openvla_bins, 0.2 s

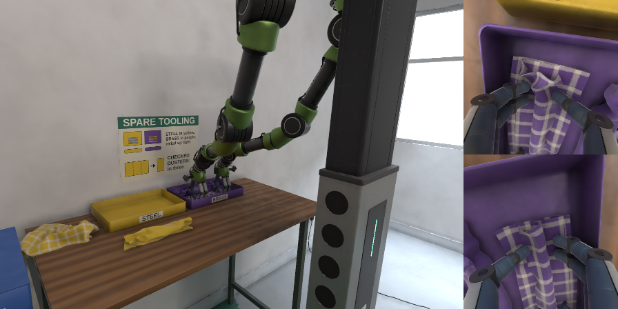R -54 192 1417, -4 98 20, 61 18 -77, 34, tips 0 -25 145, 12 26 146, -12 27 146. L -164 209 1316, -3 98 20, -69 -17 70, 33, tips 0 26 145, 12 -24 146, -12 -24 147. Base. Camera 1344, 4 -98 -21

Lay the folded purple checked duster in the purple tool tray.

128 128 129 128 128 127 44 128 133 126 128 121 127 128 121 127 127 128 128 128 128 128 52 128 123 126 128 136 126 128 134 126 128 128 128
